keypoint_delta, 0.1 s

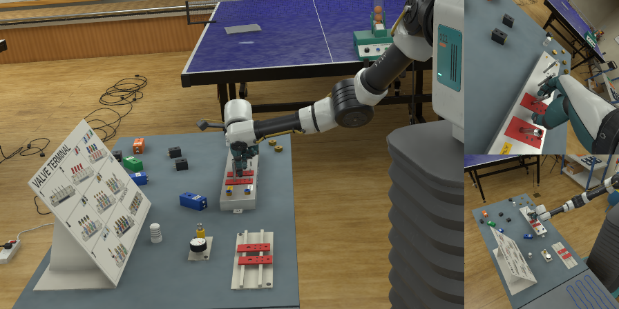R -39 745 1796, -1 100 0, 8 0 100, 40, tips 15 19 124, 24 74 125, 6 74 125, -10 41 65, -21 39 60. Base. Camera 795, -3 36 93, 100 9 0

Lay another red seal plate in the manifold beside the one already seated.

R500472501500500504499500495t500500500i500500500m500501500r500500500l500501500 B500500500
